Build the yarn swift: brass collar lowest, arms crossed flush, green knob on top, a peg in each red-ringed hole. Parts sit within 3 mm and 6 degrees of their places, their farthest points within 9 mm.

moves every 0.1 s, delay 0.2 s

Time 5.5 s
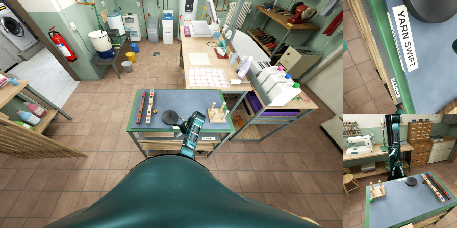C555 R524695352500590544571469563148t500416653i573542653m427542653e511642277

hold
R497498502500501500500t500506500i495497500m505497500
R492495506501502501500t500512500i490494500m510494500
R482489512503505503500i490494500m510494500
R471483518504508505500t500509500i491495500m509495500
R461477520504511507500t500506500i491495500m509495500
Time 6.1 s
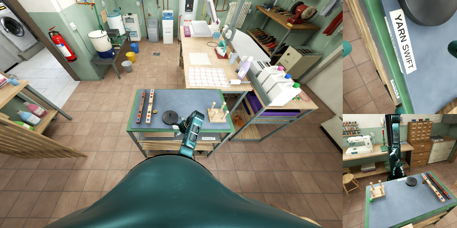C555 R519692356500589546575470559129t500427653i563536653m437536653e510642278

R454474520503511509500t500505500i491495500m509495500
R450473516503511511500t500505500i491495500m509495500
R449473512502510512500t500507500i491495500m509495500
R449474507500508513500t500508500i491495500m510495500
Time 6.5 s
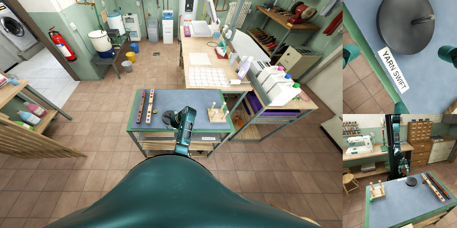C555 R503682363497587550585476547111t500433653i554531653m446531653e505642279

R448474503499507514500t500508500i490494500m510494500
R448474499497506514500t500508500i490494500m510494500
R449475495496505515500t500508500i490494500m510494500
R449474491495504515500t500508500i490494500m510494500
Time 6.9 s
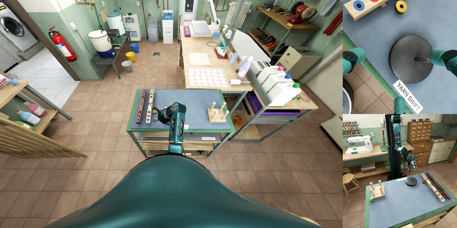C555 R482672365487586549593493537088t500443653i543525653m457525653e500642280

R450475488494504515500t500508500i489494500m511494500
R451474484493502514500t500511500i489494500m511494500
R452475481492501514500t500512500i495497500m505497500
R453474478491500514500t500512500i495497500m504497500
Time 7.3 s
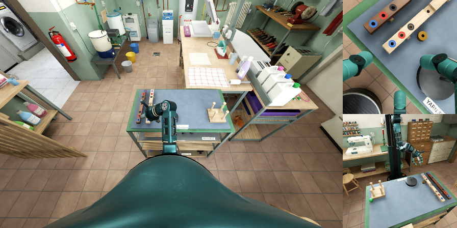C555 R458660359470585542593518531059t500455653i529517653m471517653e496642281

R455475475490499514500t500512500
R457474472490498514500t500509497i486492495m513492495
R458474470489498513500t500502500i499500500m501499500
R461474467488496512500t500504499i496498499m504498499
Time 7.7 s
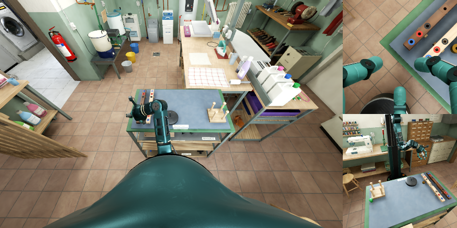C555 R441650350455583532588537528043t500468652i525514652m475515652e492642280

R463474465487495512500t500501501i506503502m495503502
R467474465487495511500
R470476466488495510500
R477481472491496508500m498501500
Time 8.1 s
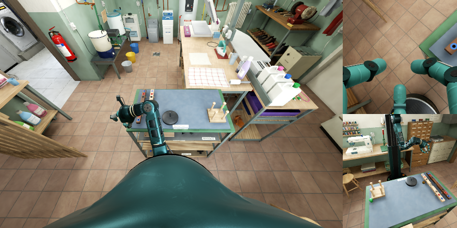C555 R423638334439578513578557524042t500470652i525514652m475514652e488642280

R485487480493497505500
R493492489496498503500
R498497496
hold
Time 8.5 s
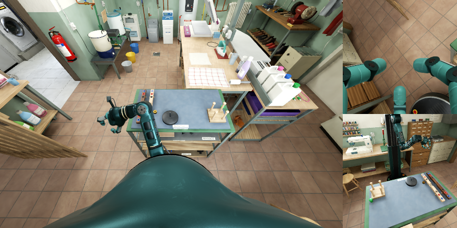C555 R417633327434575504573564522044t500470652i526515653m474515652e486642279

hold
hold
B500500496
B500500486
B500500472
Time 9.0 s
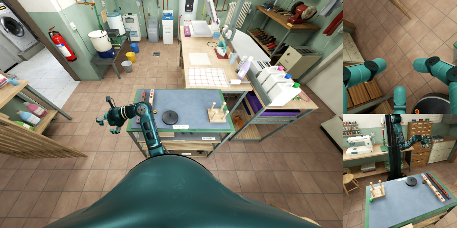C555 R417633326433574504573565522044t500470652i526515653m474515652e486642279

R501500501 B500500457
B500500445
B500500435
R501500501 B500500428
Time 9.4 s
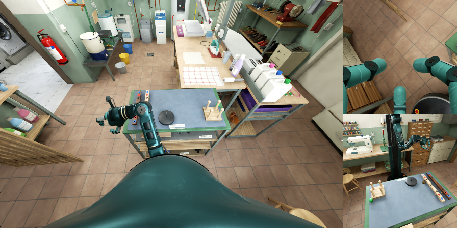C555 R417633326433574504573564522044t500470652i526515653m474515652e486642279

B500500423
B500500421
R501499500 B500500422
B500500425
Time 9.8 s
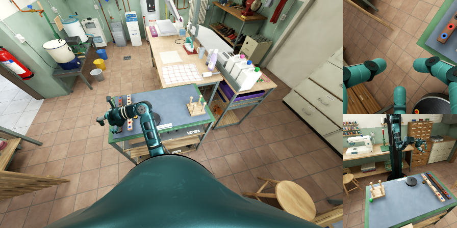C555 R418633327433574504573565522044t500470652i526515653m474515652e486642279

B500500432
B500500441
R499500499 B500500453
B500500466
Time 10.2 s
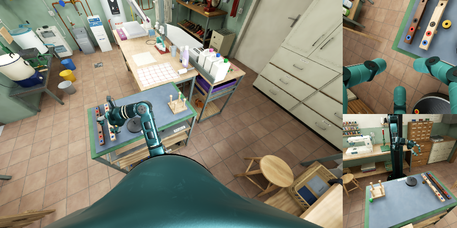C555 R418633327433574504573565522044t500470652i526515653m474515652e487642279

B500500480
R499500499 B503500492
R498500499 B513500499
B529500501
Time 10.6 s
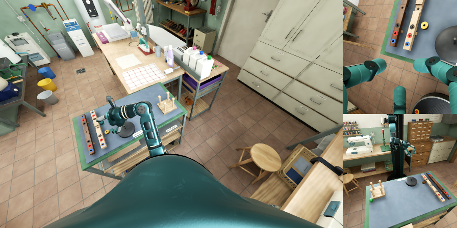C555 R418633327433574504573565522044t500470652i526515653m474515652e486642279

B544500501
B553500500
B553500500
B546500500
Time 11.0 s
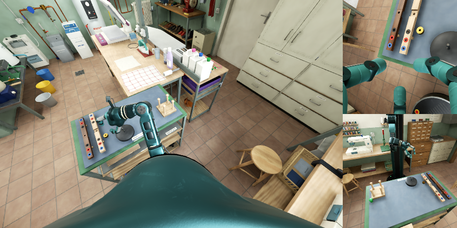C555 R417633327433574504573564522044t500470652i526515653m474515652e486642280

B532500500
B515500501
B511500508
B521500521
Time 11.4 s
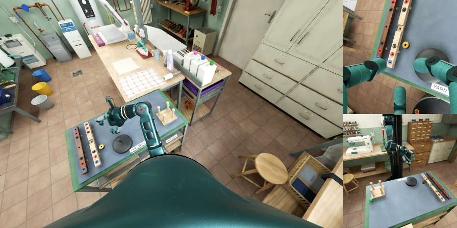C555 R417633326433574503573565522044t500470652i526515653m474515652e486641277

R500500499 B535501532
B537501534
B528501525
hold
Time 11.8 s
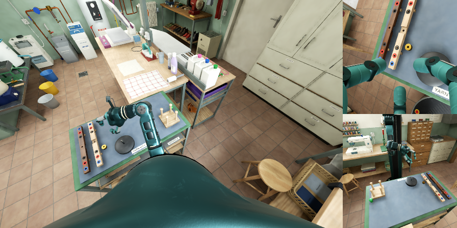C555 R417633327433574504573564522044t500470652i526515653m474515652e485642280

hold
hold
R502496488
hold
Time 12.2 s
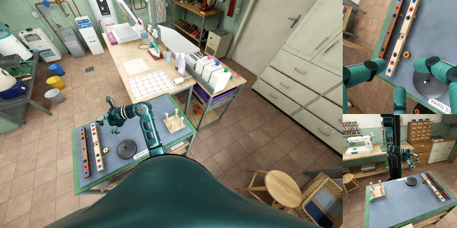C555 R417633326433574503573564522044t500470652i526515653m474515652e486642278

hold
hold
hold
hold
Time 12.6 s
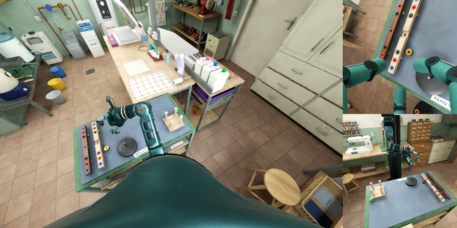C555 R417633326433574504573565522044t500470652i526515653m474515652e486642278

hold
hold
R500504503e500503500
R499511504e500510500
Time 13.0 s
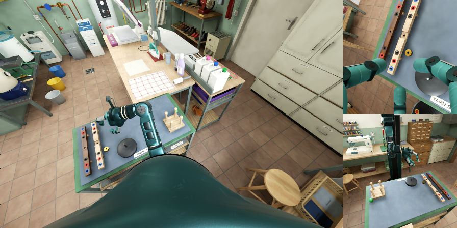C555 R417633327433574504573564522044t500470652i526515653m474515652e486642280

R500519501e500518500
R500524498e501523499
R500527498e501524498
R500526499e501523498
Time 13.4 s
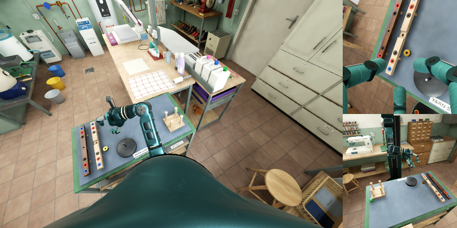C555 R417634326433574504573565522044t500470652i526515653m474515652e486642278

R500523501e500522499
R500521501e500521500
R500521501e500521500
R500520499e500521500
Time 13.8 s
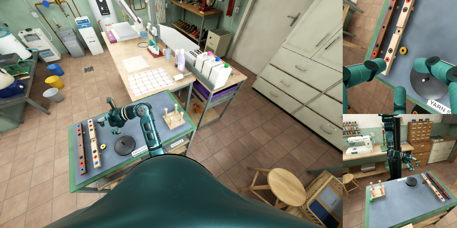C555 R417635326433574504573565522044t500470652i526515653m474515652e486643278

R500519499e500521501
R500516500e499520503
R500509501e499514504
hold
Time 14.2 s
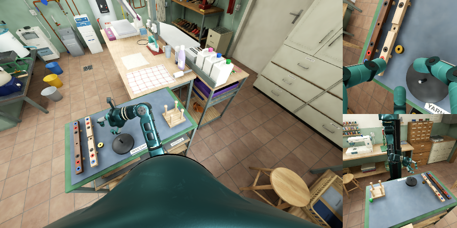C555 R417635326433574504573565522044t500470652i526515653m474515652e486643278

R500500500
hold
hold
R496505499499500500500t500499500i501501500m499501500
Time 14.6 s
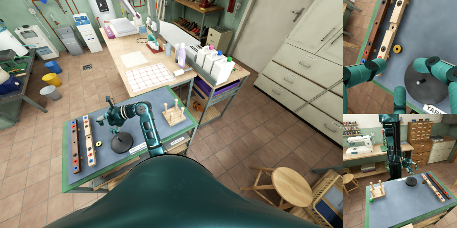C555 R417633326433574504573565522044t500470652i526515653m474515652e486642279

R491510498t500497500i503502500m497502500
R481520495497501500500
R473528492496501500500m498501500
R466535490495502500500t500499500
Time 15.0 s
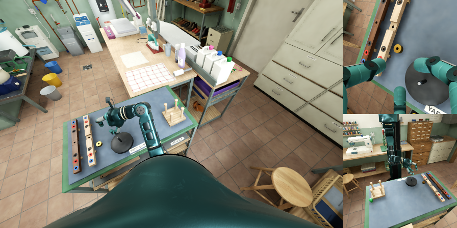C555 R413637325433574502573565520048t500468652i528516653m472516652e485642277

R463537490494502500500
R462539490494502500500
R463539490494502500500
R466538491495502500500
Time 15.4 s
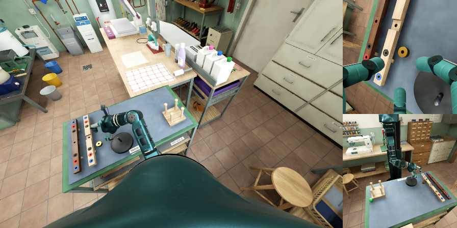C555 R399652322434575498574566513050t500467652i529517653m471517652e481644272

R471534492496501500500
R480526495497501500500
R489517498
R496508500
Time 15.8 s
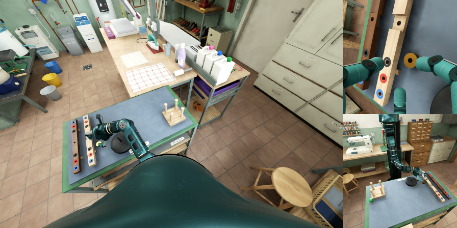C555 R387666318434575494574566508050t500467652i529517653m471517652e478643271

hold
hold
Rt500487500i501501500m499501500
hold
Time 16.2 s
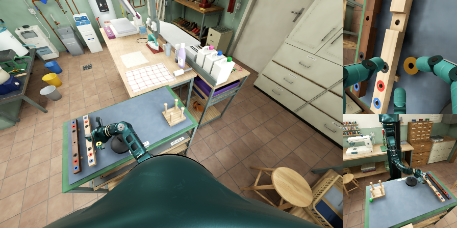C555 R385668318434575494574567507050t500467652i529517653m471517652e477643271

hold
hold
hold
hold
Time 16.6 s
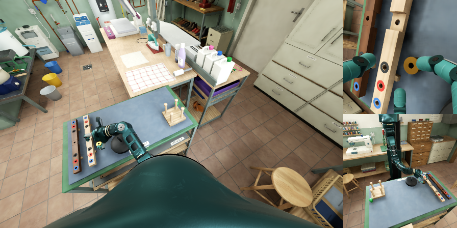C555 R386668318434575494574567507060t500454652i530517653m470517652e477643271

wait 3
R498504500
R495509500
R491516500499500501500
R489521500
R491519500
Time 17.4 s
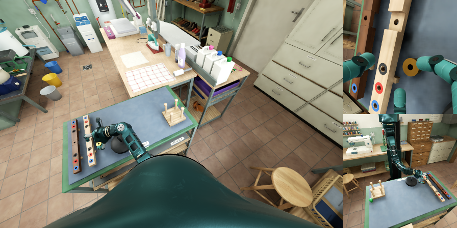C555 R384672318433574494574567507060t500454652i530517653m470517652e476642272

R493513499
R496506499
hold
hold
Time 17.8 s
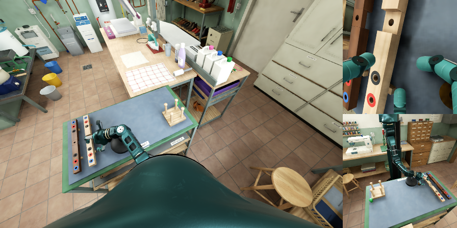C555 R380678318433574493574567507060t500454652i530517653m470517652e474642273

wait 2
R503494501t500505500i499499500m501499500
R507487501t500511500
R511480501t500512500
R512476501t500504499i493496498m507496498
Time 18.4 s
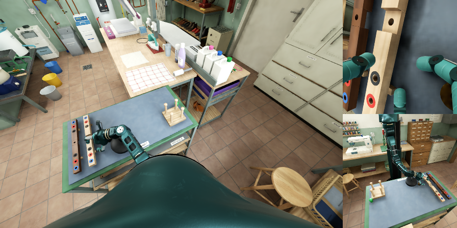C555 R382675318433574494574567507057t500458652i529517653m471517652e475642272

R511477501t500501500i499500500m501500500
R507483501t500503499i497498499m503498499
R502495500t500503501i503502501m497502501
R499505500
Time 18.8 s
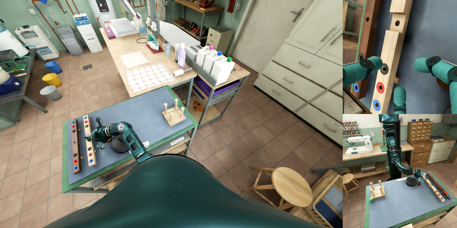C555 R386666319433574494574567507048t500464652i526515652m474515652e477643271

R498507500
hold
hold
hold
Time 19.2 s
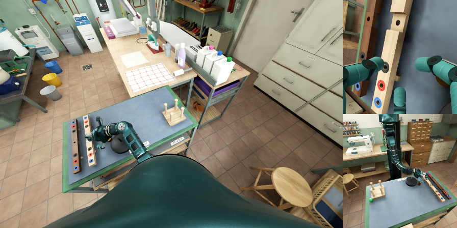C555 R386668319433574493574567507050t500467653i528516653m472516652e477643271

R501500501501501498500t500503499i498499499m502499499
R502500502501503495500t500508498i492495498m508495498
R503500503501505490500t500502499i498499499m502499499
R505499504501507486500t500506498i492495497m508496498
R506498505502509484500t500498501i502501501m498501501
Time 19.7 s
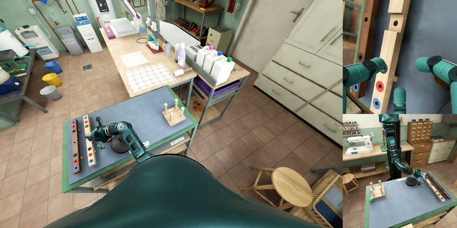C555 R386668319436577496577564505041t500471652i525514652m475514651e477643271

R506498506502510483500
R506498506502510482500
R506499506502510481500
R507499506503510481500
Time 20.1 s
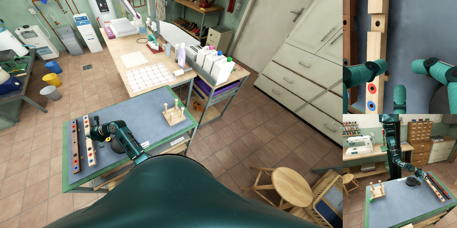C555 R389668322456590504589545496041t500471652i525514652m475514652e472641272

R507499506502510481500
R506499506502510482500
R505501506502509482500
R504505505502509482500
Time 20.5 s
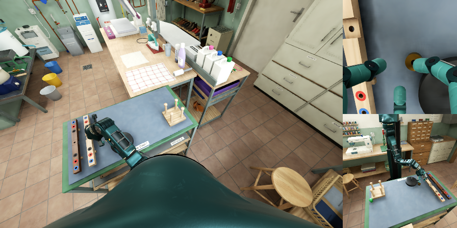C555 R393668324482598511597520483043t500470652i526515652m474515652e465638274

R503508504502508484500
R501508501502506488500
R500506500501504493500
R500503500501502497500
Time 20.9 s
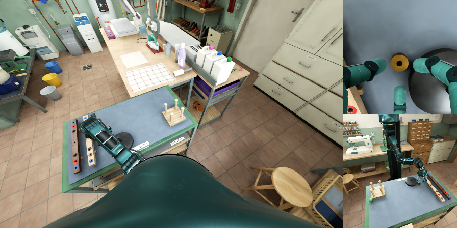C555 R395671326508599514596496471043t500470652i526515652m474515652e457633275

hold
hold
hold
R499504500
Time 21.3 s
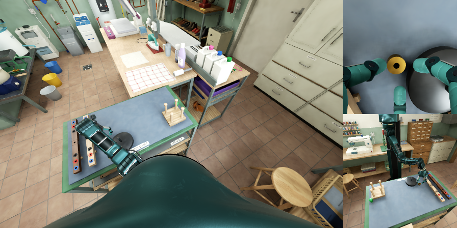C555 R395671326511598515595494469043t500470652i526515652m474515652e456633275

R499508500
R500515500
R500518500
R500517500
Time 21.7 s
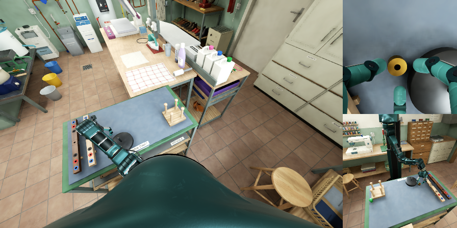C555 R395676326511598514595493469043t500470652i526515652m474515652e457633275

R500511500
R500506500500499500500
hold
hold
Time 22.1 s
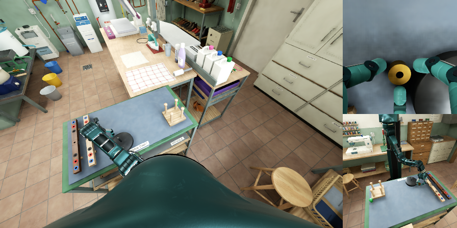C555 R395680326511598514595493470043t500470652i526515652m474515652e457634274

Rt500503500i498499500m501499500
Rt500505500i496498500m503498500
hold
Rt500505500i496498500m503498500
Rt500505500i496498500m503498500
Rt500505500i496498500m503498500
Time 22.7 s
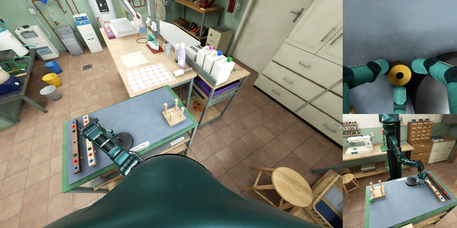C555 R395680326511598514595493470036t500475652i523513652m477513652e457634274

Rt500502500i496498500m503498500
Rt500499500i499500500m503498501
Rt500503499i497498499m502499500
Rt500508497i491495496m507496497
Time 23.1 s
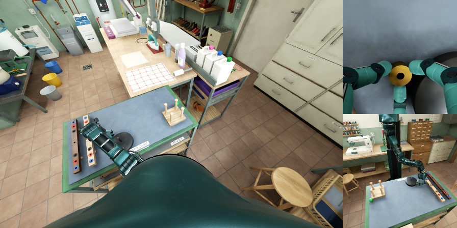C555 R395680326511598515595493470029t500478653i520511653m480512652e457634274

Rt500513495i485491493m513493493
Rt500510496i488493494m510494494
R500499500
R500494500
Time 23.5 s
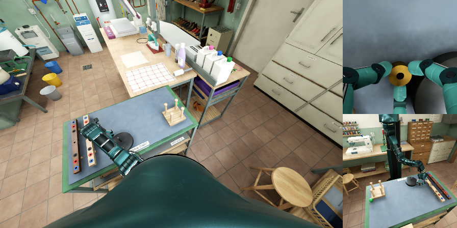C555 R395680326511598514595493470026t500479652i518511652m481511652e457634274

R500488500m509494496
R502477499i490493495
R507468498
R519462494500501500500t500511495i488492494m511493495
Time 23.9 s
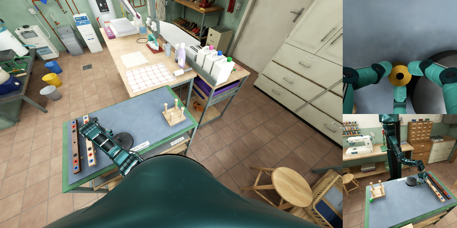C555 R395673326511598515595494470026t500479652i518511652m481511652e457633274

R530460490t500512495i487491493m512492494
R539460487t500514494i485490492m514491493
R542462487i485490492m514491493
R539468488i485490492m514491493
